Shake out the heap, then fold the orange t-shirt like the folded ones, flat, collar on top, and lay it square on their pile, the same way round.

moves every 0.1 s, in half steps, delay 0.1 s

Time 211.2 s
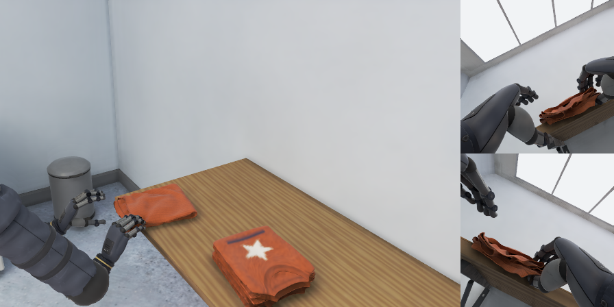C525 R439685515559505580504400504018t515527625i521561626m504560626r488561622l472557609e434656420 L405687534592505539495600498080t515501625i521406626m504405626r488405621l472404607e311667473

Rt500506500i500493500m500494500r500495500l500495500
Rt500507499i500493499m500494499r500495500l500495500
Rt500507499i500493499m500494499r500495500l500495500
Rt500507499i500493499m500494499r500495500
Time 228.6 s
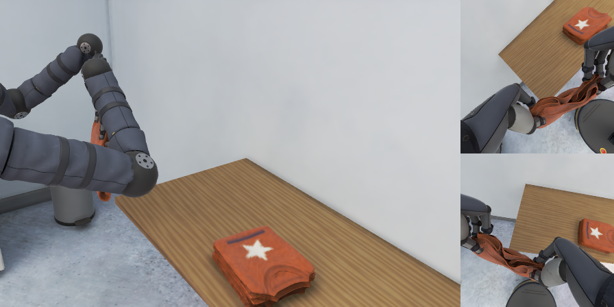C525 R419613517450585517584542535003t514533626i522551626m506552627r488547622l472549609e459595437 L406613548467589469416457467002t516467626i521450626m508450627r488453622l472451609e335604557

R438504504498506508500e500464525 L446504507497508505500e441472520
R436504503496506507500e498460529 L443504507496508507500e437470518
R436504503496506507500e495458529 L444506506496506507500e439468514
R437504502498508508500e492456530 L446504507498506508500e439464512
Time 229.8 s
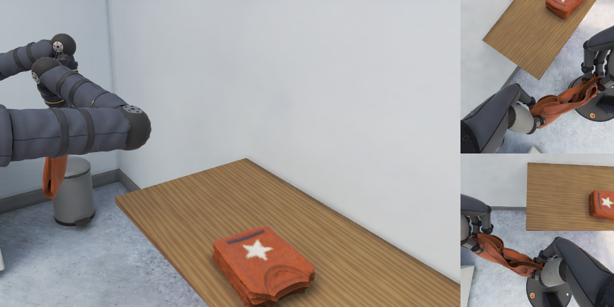C525 R385616520443579521582554522003t514533626i522551626m506552627r488547622l472549609e453578453 L377615552453583470418446480002t516467626i521450626m508450627r488453622l472451609e304588562

hold
hold
hold
hold
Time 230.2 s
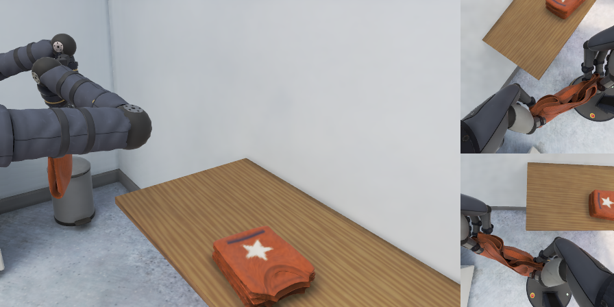C525 R385615519442579521581554522003t514533626i522551626m506552627r488547622l472549609e453578453 L377615552453583470418446480002t516467626i521450626m508450627r488453622l472451609e304588562

hold
hold
hold
B502500501
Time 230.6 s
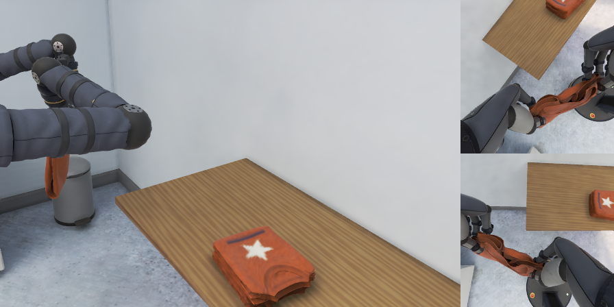C525 R385616519442579521581554522003t514533626i522551626m506552627r488547622l472549609e453578453 L377615552453583470418446480002t516467626i521450626m508450627r488453622l472451609e304588562

B510500505
R500500500 B520500512
B531501518
B541501523
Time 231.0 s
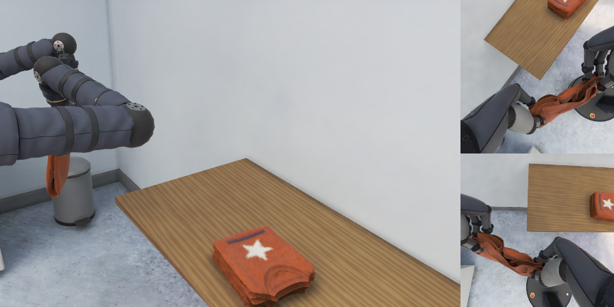C525 R387615523442579520581553524003t514533626i522551626m506552627r488547622l472549609e458578462 L378615555454583469419446478002t516467626i521450626m508450627r488453622l472451609e306588565

B550501526
B556501530
L501500503 B561502535
L499500502 B565502537
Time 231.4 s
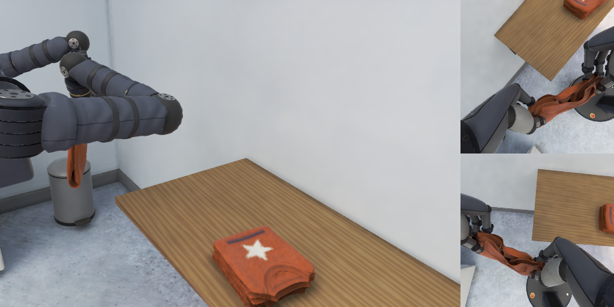C525 R396615541440579514579554531003t514533626i522551626m506552627r488547622l472549609e473578487 L385615573456583465421446471002t516467626i521450626m508450627r488453622l472451609e312588576

B567502537
R499500502 B567502537
B566502537
B562502534
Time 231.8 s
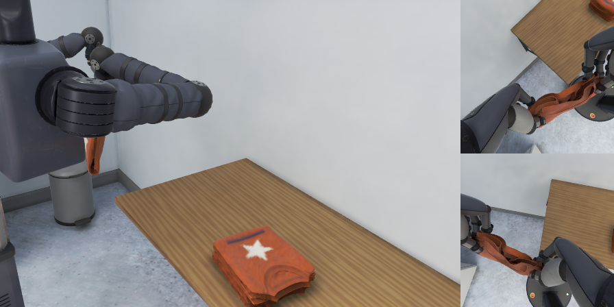C525 R405616565439579507575554539003t514533626i522551626m506552627r488547622l472549609e487578520 L390615595460583460425446462002t516467626i521450626m508450627r488453622l472451609e318587590

B556502532
B549502527
B541501522
B532501516
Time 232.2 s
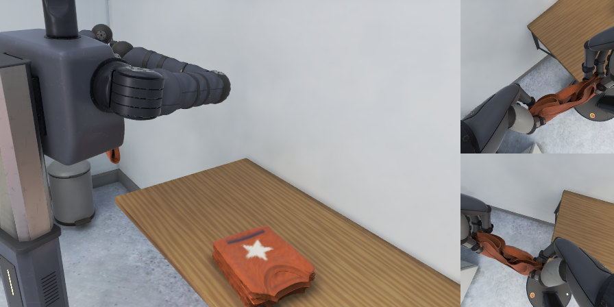C525 R410616586439579502571554546003t514533626i522551626m506552627r488547622l472549609e496578545 L392615614464583457429446456002t515467626i521450626m508450627r488453622l472451609e321587601

R500498496 L500498496 B521501511
B510500505
B502500499
B500500493
